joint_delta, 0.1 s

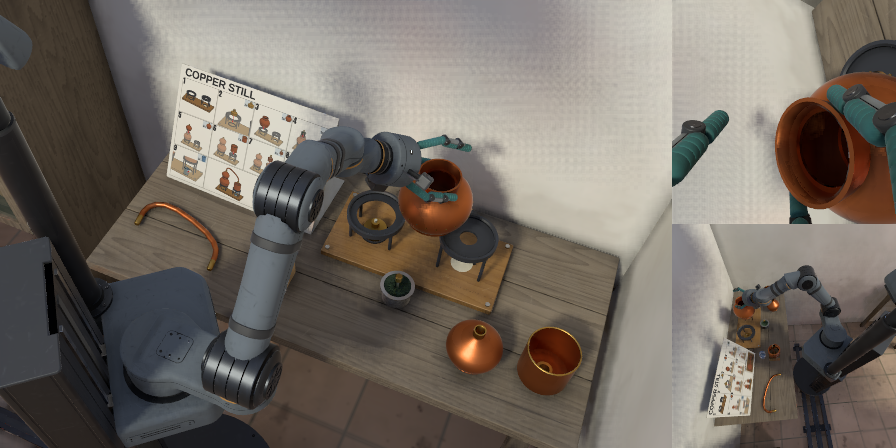R joints 40 -89 35 92 -92 40 -53, 686 236 1028, 83 11 -55, -17 -89 -42, 104. Torso joints 708. Base. Camera 171 -600 2121, 18 57 -80, 95 -30 1

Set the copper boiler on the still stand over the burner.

R494443500522484527537491 B500500500
